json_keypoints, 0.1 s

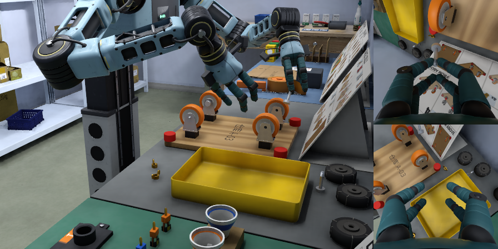R 428 -263 1048, 32 49 -82, 83 -56 -2, 40, tips 19 -28 131, 19 28 131, -19 28 131, -19 -28 131. L 535 -26 1029, 30 -50 -81, -8 83 -55, 2, tips 19 9 131, 19 -10 131, -19 -5 131, -19 7 130. Base. Camera 658 -1171 1316, -35 87 -34, 93 37 -1
{"right": {"points": [390.4, -320.8, 1146.3, 403.4, -245.7, 1048.9, 453.0, -279.5, 1047.9], "thumb": [18.5, -28.2, 130.9], "index": [18.6, 28.1, 131.1], "middle": [-18.6, 27.9, 130.8], "ring": [-18.6, -27.8, 130.8]}, "left": {"points": [498.4, 34.7, 1126.1, 534.0, -16.4, 1022.9, 535.8, -34.9, 1035.1], "thumb": [18.8, 8.8, 130.8], "index": [18.6, -9.6, 131.0], "middle": [-18.6, -4.6, 130.5], "ring": [-18.6, 7.1, 130.4]}, "base": [0.0, 0.0, 0.000]}

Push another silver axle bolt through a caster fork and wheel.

{"right": {"points": [392.3, -316.3, 1145.5, 404.6, -241.0, 1048.2, 454.4, -274.3, 1047.1], "thumb": [18.5, -28.3, 130.8], "index": [18.6, 28.2, 131.0], "middle": [-18.6, 28.0, 130.8], "ring": [-18.6, -27.9, 130.8]}, "left": {"points": [490.0, 73.2, 1112.0, 512.9, 5.1, 1015.4, 521.7, -7.5, 1028.5], "thumb": [18.8, 2.1, 128.1], "index": [18.6, 1.0, 126.3], "middle": [-18.6, 4.2, 126.6], "ring": [-18.6, -1.4, 126.7]}, "base": [-0.2, -0.1, 0.000]}
